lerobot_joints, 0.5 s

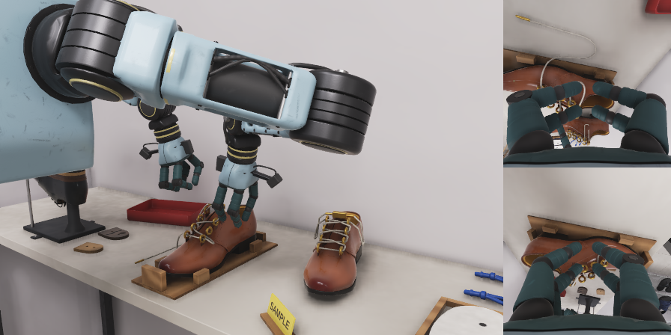R joints 66 50 -81 115 -108 70 55, 437 -109 129, 12 27 -96, -98 -14 -16, 13, tips 19 -15 131, 19 15 131, -19 16 131, -19 -15 131. L joints 107 30 -122 110 83 -52 -82, 469 64 151, 23 -15 -96, 94 30 18, 11, tips 19 14 109, 19 -14 109, -19 -14 109, -19 14 109. Torso joints 772. Base. Camera -231 -683 396, 77 61 -18, 62 -79 -2
{"right_j1.pos": 65.6, "right_j2.pos": 50.0, "right_j3.pos": -81.1, "right_j4.pos": 115.1, "right_j5.pos": -107.9, "right_j6.pos": 70.5, "right_j7.pos": 54.7, "right_grip.pos": 12, "right_thumb_x.pos": 18.6, "right_thumb_y.pos": -14.9, "right_thumb_z.pos": 131.2, "right_index_x.pos": 18.6, "right_index_y.pos": 14.6, "right_index_z.pos": 131.1, "right_middle_x.pos": -18.6, "right_middle_y.pos": 15.6, "right_middle_z.pos": 131.2, "right_ring_x.pos": -18.6, "right_ring_y.pos": -15.1, "right_ring_z.pos": 131.0, "left_j1.pos": 106.8, "left_j2.pos": 30.3, "left_j3.pos": -122.2, "left_j4.pos": 109.8, "left_j5.pos": 83.2, "left_j6.pos": -51.8, "left_j7.pos": -82.5, "left_grip.pos": 10, "left_thumb_x.pos": 18.6, "left_thumb_y.pos": 14.0, "left_thumb_z.pos": 109.1, "left_index_x.pos": 18.6, "left_index_y.pos": -13.7, "left_index_z.pos": 109.1, "left_middle_x.pos": -18.6, "left_middle_y.pos": -14.4, "left_middle_z.pos": 109.0, "left_ring_x.pos": -18.6, "left_ring_y.pos": 13.9, "left_ring_z.pos": 109.1, "t1.pos": 771.5, "forward.pos": 0.0, "left.pos": 0.0, "turn_left.pos": 0.0}

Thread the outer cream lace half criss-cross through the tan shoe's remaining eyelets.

{"right_j1.pos": 62.8, "right_j2.pos": 51.3, "right_j3.pos": -82.3, "right_j4.pos": 115.7, "right_j5.pos": -110.4, "right_j6.pos": 66.3, "right_j7.pos": 54.0, "right_grip.pos": 10, "right_thumb_x.pos": 18.6, "right_thumb_y.pos": -14.5, "right_thumb_z.pos": 131.2, "right_index_x.pos": 18.6, "right_index_y.pos": 14.3, "right_index_z.pos": 131.2, "right_middle_x.pos": -18.6, "right_middle_y.pos": 15.0, "right_middle_z.pos": 131.3, "right_ring_x.pos": -18.6, "right_ring_y.pos": -14.5, "right_ring_z.pos": 131.1, "left_j1.pos": 110.7, "left_j2.pos": 29.9, "left_j3.pos": -120.7, "left_j4.pos": 111.8, "left_j5.pos": 94.2, "left_j6.pos": -63.8, "left_j7.pos": -21.7, "left_grip.pos": 10, "left_thumb_x.pos": 18.6, "left_thumb_y.pos": 13.7, "left_thumb_z.pos": 108.9, "left_index_x.pos": 18.6, "left_index_y.pos": -13.6, "left_index_z.pos": 109.0, "left_middle_x.pos": -18.6, "left_middle_y.pos": -13.9, "left_middle_z.pos": 108.7, "left_ring_x.pos": -18.6, "left_ring_y.pos": 13.9, "left_ring_z.pos": 108.8, "t1.pos": 771.1, "forward.pos": 0.0, "left.pos": 0.1, "turn_left.pos": 0.0}
